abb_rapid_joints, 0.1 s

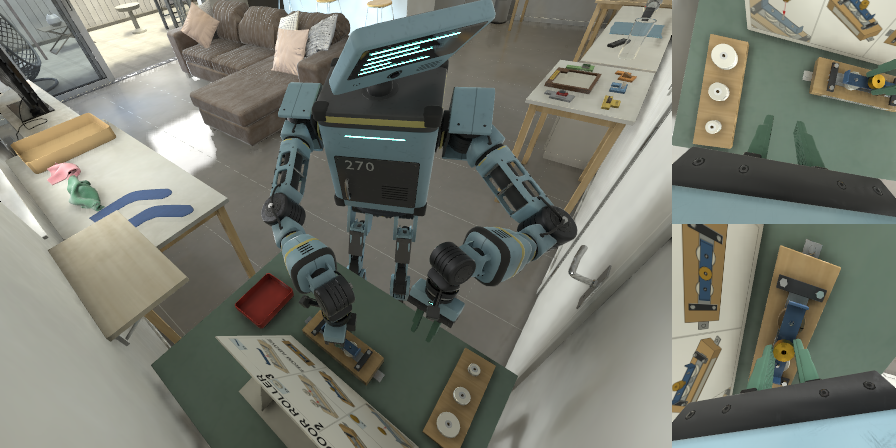R joints 81 -1 -68 53 -121 93 133, 560 -7 64, 1 -1 -100, -100 -10 -1, 27. L joints 72 42 -59 105 -120 84 28, 525 197 129, 34 -16 -93, -42 -91 0, 30. Torso joints 498. Base. Camera 891 150 877, -65 -25 -72, -27 96 -9
T_ROB_R: MoveAbsJ [81.1,-1.1,-68.3,52.6,-121.1,93.5,133.0], vmax, fine, tool0;
T_ROB_R: g_MoveTo 26.7;
T_ROB_L: MoveAbsJ [71.6,42.4,-59.0,105.0,-120.0,84.4,28.2], vmax, fine, tool0;
T_ROB_L: g_MoveTo 29.8;
Set_torso [497.5];
Set_base [0.0,0.0,0.0];

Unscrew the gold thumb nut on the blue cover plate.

T_ROB_R: MoveAbsJ [82.5,-0.5,-71.3,52.5,-118.0,92.1,106.9], vmax, fine, tool0;
T_ROB_R: g_MoveTo 0.0;
T_ROB_L: MoveAbsJ [71.7,42.4,-59.1,104.9,-120.0,84.4,28.1], vmax, fine, tool0;
